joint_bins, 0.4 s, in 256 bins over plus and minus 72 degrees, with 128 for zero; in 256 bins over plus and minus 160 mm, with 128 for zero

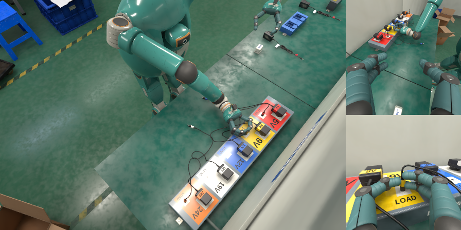R joints 94 7 -135 66 -161 87 56, 653 -80 875, 96 -27 0, -26 -96 4, 2, tips 0 -12 129, 12 6 130, -12 9 131. L joints -1 85 13 100 -39 67 -162, 401 360 1046, 30 -81 -50, -94 -35 0, 68, tips 0 43 145, 12 -42 146, -12 -42 146. Torso joints 479. Base. Camera 745 -630 1841, -37 34 -86, 72 69 -3

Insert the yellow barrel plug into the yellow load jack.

128 128 128 127 128 128 128 42 128 107 139 128 151 137 128 150 136 128 128 128 128 128 128 128 138 128 128 128 128 128 128 128 128 128 128 128 128 128
